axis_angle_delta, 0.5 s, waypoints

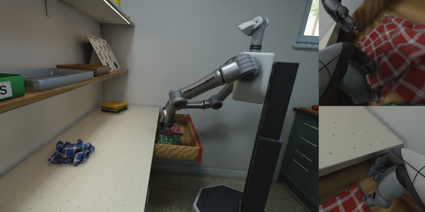R 723 -253 759, 10 15 -98, 84 -54 0, 40, tips 14 23 135, 25 79 135, 6 78 136, -11 79 132. L 645 -70 696, 16 -1 -99, -44 89 -8, 44, tips 14 -20 134, 25 -81 136, 7 -81 135, -11 -81 131. Base. Camera 54 1237 1313, 42 -87 -26, -89 -46 7

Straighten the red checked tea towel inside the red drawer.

right position: 0.1 0.0 0.0; thumb: 0.0 0.0 0.0; index: 0.0 -0.1 0.0; middle: 0.0 0.0 0.0; ring: 0.0 0.0 0.0
left position: 0.1 -0.2 -0.2; rotation: -0.81 -0.58 -0.02 1.6; gripper: 3.4; thumb: 0.1 -0.6 0.0; index: 0.0 0.8 0.0; middle: 0.0 0.7 0.0; ring: 0.0 0.7 0.0
base: 0.0 0.0 0.0
